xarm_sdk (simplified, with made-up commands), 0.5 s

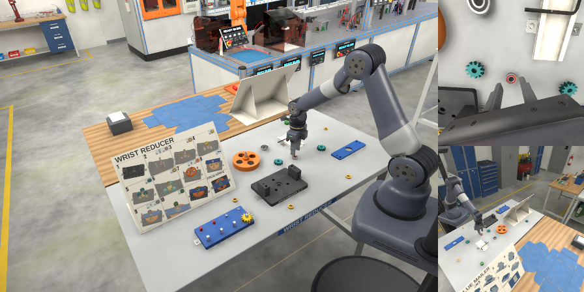R 509 -105 48, -1 0 -100, 1 -100 0, 38. Base. Camera 53 927 834, 55 -62 -56, -78 -63 -8
arm.set_servo_cartesian([509.3, -105.2, 47.9, 179.9, 0.3, 0.5])
arm.set_gripper_position(292)
base.move(0.0, 0.0, 0.0)

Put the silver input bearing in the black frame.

arm.set_servo_cartesian([508.7, -105.2, 23.1, 180.0, 0.2, 0.5])
